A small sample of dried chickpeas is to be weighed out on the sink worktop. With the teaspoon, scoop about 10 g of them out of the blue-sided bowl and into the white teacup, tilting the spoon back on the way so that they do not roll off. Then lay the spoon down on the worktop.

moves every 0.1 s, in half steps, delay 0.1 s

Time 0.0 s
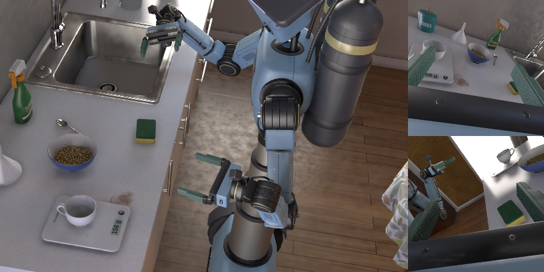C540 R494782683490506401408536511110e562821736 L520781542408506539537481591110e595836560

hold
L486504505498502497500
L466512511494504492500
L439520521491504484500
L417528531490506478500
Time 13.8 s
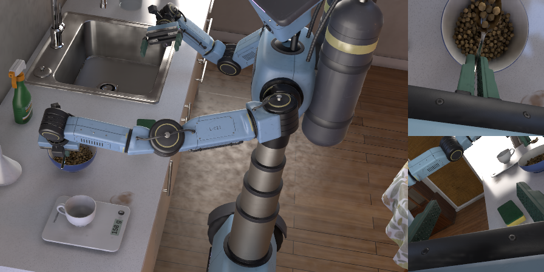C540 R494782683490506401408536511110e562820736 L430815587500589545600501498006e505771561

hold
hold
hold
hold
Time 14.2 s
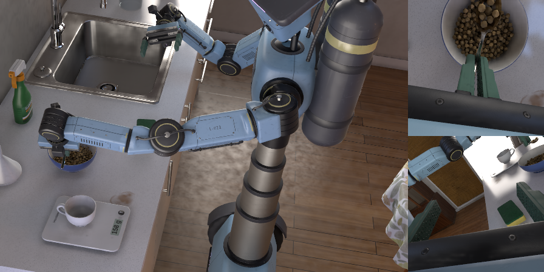C540 R494782683490506401408536511110e562820736 L430815587500589545600500498006e505771561

hold
L503496490500498500500
L508492480
L512492462500496500500
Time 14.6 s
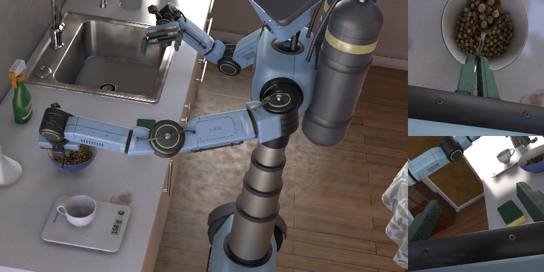C540 R494782683490506401408536511110e562820736 L431814586500590544600501499006e505771560

L517492447500494500500
L521490432500494500500
L525490421499494498500
L530492413499492498500
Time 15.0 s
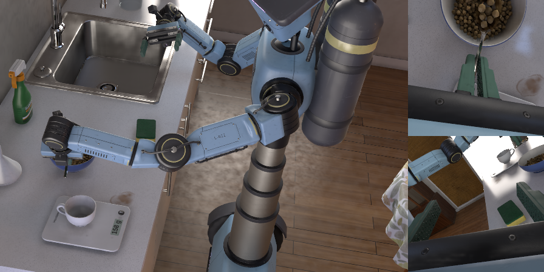C540 R494782683490506401408536511110e562820736 L435812574498590544600501503006e509774550

L532496407500490500500
L532498402500490500500e536510443
L532500399502490499500e534506452
L532504402499490498500
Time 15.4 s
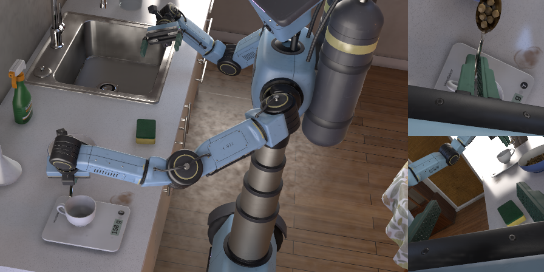C540 R494782683490506401408536511110e562820736 L441812554495590544600500510006e517775536

L531506405499492498500
L530508413500492500500
L525510421498492501500
L522514433497494500500
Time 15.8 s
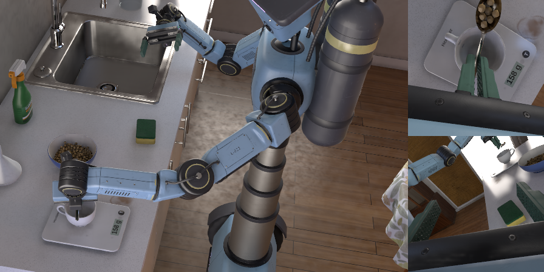C540 R494782683490506401408536511110e562820736 L448813534493590543599500516006e523775528

L518514446499496498500
L512516462499496498500
L507514478497498500500
L503512490490498500500
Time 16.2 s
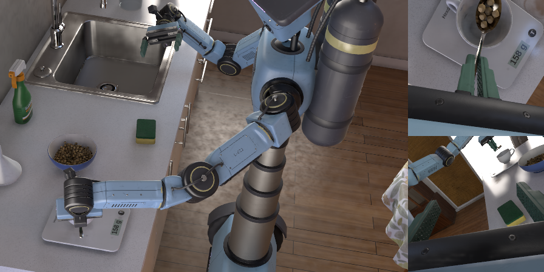C540 R494782683490506401408536511110e562820736 L451816524492590542598500520006e526774524

L501506494483500497500
L501502494475500496500
L501498494469500495500
L501496494465500492500
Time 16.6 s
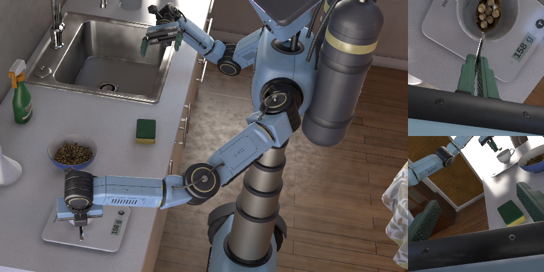C540 R494782683490506401408536511110e562820736 L452818522494596528598500520006e527775523

L500494497464500491500
L500494500465500492500
L498492501465500495500
L500492500466502500500
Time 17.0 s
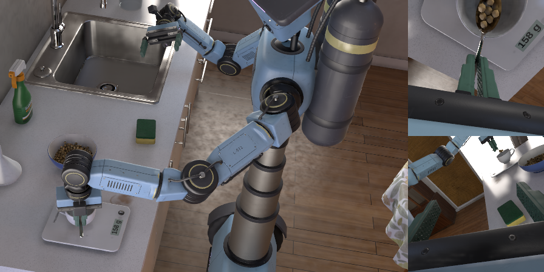C540 R494782683490506401408536511110e562820736 L452816521499600503598500520006e526773524

L500492503465504502500
L500490503466504504500
L496490505465506505500
L497490507466508507500
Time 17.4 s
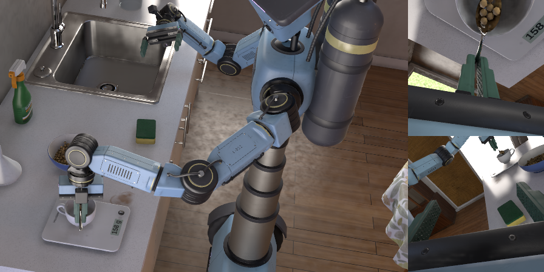C540 R494782683490506401408536511110e562820736 L451814522497597477598507517006e526773524

L497488507466508507500
L497486507467508506500
L497486510469510507500
L495488511467512508500
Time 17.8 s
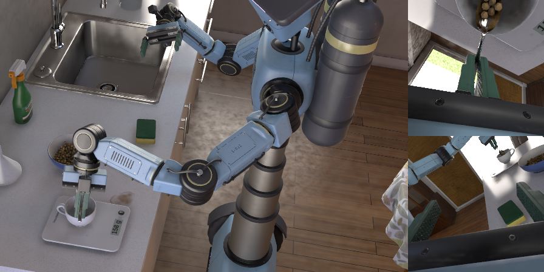C540 R494782683490506401408536511110e562820736 L451812523491590456599515509006e526774524

L497488510466514507500
L495488511466516507500e497488500
L495488511467516506500e496478498
L497490510472514505500e496478498
